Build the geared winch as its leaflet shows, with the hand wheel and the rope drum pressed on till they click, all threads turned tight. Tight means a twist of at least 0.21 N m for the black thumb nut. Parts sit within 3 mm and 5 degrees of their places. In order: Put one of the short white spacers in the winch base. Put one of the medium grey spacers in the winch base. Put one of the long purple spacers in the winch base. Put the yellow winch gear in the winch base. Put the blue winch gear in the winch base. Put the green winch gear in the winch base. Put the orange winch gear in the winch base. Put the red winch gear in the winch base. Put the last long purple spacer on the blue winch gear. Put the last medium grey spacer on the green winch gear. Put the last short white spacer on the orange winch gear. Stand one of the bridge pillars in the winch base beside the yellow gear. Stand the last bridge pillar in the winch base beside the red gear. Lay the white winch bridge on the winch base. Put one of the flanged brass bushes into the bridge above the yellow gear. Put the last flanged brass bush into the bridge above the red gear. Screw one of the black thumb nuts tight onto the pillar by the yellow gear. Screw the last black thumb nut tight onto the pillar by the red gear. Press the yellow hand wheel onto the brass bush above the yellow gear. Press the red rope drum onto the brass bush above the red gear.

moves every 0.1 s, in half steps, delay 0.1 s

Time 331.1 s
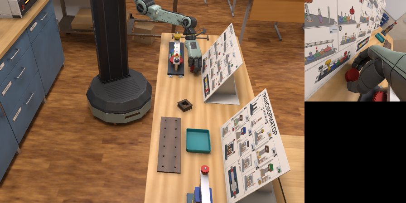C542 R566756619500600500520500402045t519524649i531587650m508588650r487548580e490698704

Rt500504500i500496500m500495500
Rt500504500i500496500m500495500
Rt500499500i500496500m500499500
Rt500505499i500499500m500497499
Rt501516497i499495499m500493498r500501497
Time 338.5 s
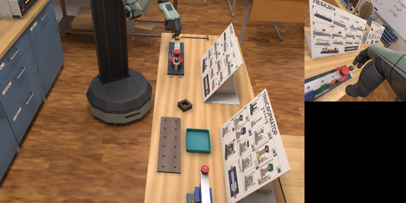C542 R529707640501600499552499415069t519512648i531600650m509600650r487548580e470710710

hold
hold
R500500500
hold
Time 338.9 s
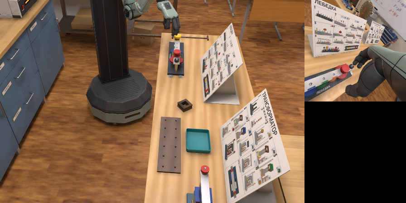C542 R527706641500600500552500415069t519512648i531600650m509600650r487548580e469710711

hold
hold
hold
hold
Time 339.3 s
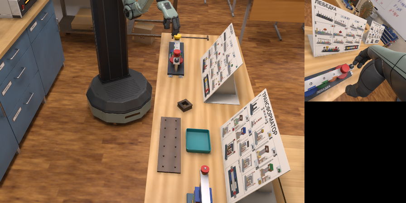C542 R527706641500600500552500415069t519512648i531600650m509600650r487548580e469710711

hold
hold
hold
hold
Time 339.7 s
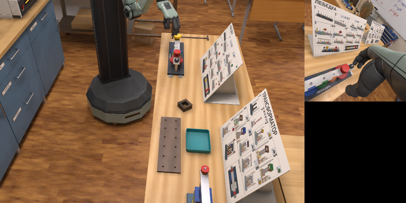C542 R527706642500600500552500415069t519512648i531600650m509600650r487548580e469710711

done
